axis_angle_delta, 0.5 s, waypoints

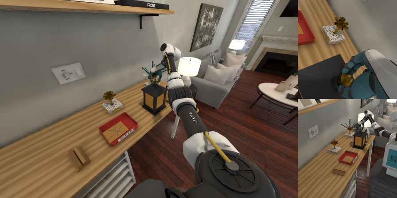R 566 -501 260, 0 0 -100, 77 64 0, 23, tips 15 27 124, 23 65 125, 6 66 125, -10 40 64, -22 39 58. Base. Head -37 38. Camera 65 -58 625, 62 -47 -62, -61 -80 0

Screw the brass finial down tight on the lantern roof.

position: 0.0 0.1 0.0; rotation: 0.00 0.00 -1.00 38.0; gripper: 0.8; thumb: 0.1 1.4 -0.4; index: -0.1 -0.7 -0.1; middle: -0.1 -0.8 -0.3; ring: 0.0 0.0 -0.4; little: 0.1 0.0 -0.4
base: 0.0 0.0 0.0
